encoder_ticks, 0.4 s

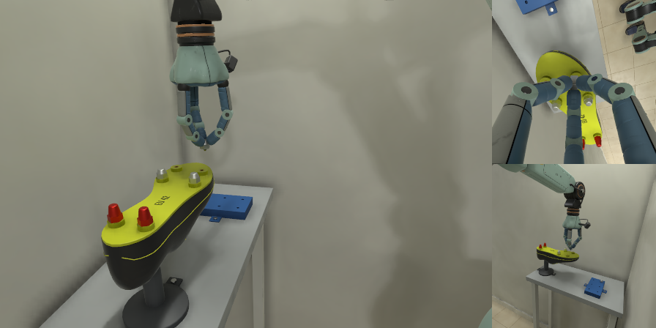R joints 25 16 78 4 76 -147, 465 -206 221, 0 -1 -100, -52 85 -1, 6, tips 0 -11 146, 10 6 146, -10 6 146. Torso joints 152. Base. Camera 349 329 368, 8 -94 -34, -100 -7 -3
2331,2224,2933,2096,2917,376,6,0,-11,146,10,6,146,-10,6,146,152,0,0,2048

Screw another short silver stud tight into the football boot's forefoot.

2310,2220,2953,2096,2898,142,0,0,-4,143,1,0,142,-2,1,141,152,0,0,2048
